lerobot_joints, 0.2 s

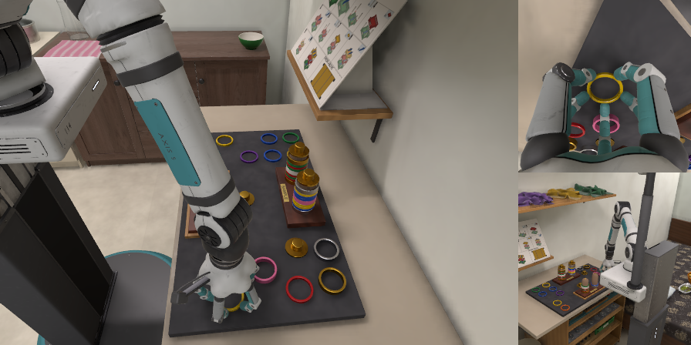R joints 35 51 107 0 22 -104, 460 -279 853, 0 0 -100, 36 93 0, 55, tips 0 -35 147, 35 -11 146, 21 29 147, -21 29 146, -33 -11 146. Torso joints 807. Base. Camera 473 -573 1464, 10 73 -67, 99 -11 3
{"j1.pos": 35.0, "j2.pos": 51.3, "j3.pos": 106.7, "j4.pos": 0.0, "j5.pos": 22.1, "j6.pos": -104.1, "grip.pos": 35, "thumb_x.pos": 0.0, "thumb_y.pos": -34.7, "thumb_z.pos": 146.5, "index_x.pos": 34.6, "index_y.pos": -11.0, "index_z.pos": 146.5, "middle_x.pos": 21.2, "middle_y.pos": 29.0, "middle_z.pos": 146.5, "ring_x.pos": -20.8, "ring_y.pos": 29.2, "ring_z.pos": 146.4, "little_x.pos": -33.2, "little_y.pos": -10.7, "little_z.pos": 146.3, "t1.pos": 807.5, "forward.pos": 0.0, "left.pos": 0.0, "turn_left.pos": 0.0}

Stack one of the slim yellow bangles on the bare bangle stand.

{"j1.pos": 34.9, "j2.pos": 50.9, "j3.pos": 107.0, "j4.pos": -0.3, "j5.pos": 22.1, "j6.pos": -103.7, "grip.pos": 26, "thumb_x.pos": 0.0, "thumb_y.pos": -31.2, "thumb_z.pos": 145.5, "index_x.pos": 30.2, "index_y.pos": -9.7, "index_z.pos": 145.3, "middle_x.pos": 18.5, "middle_y.pos": 25.2, "middle_z.pos": 145.3, "ring_x.pos": -19.0, "ring_y.pos": 25.5, "ring_z.pos": 145.1, "little_x.pos": -29.7, "little_y.pos": -9.9, "little_z.pos": 145.1, "t1.pos": 807.4, "forward.pos": 0.0, "left.pos": 0.0, "turn_left.pos": 0.0}
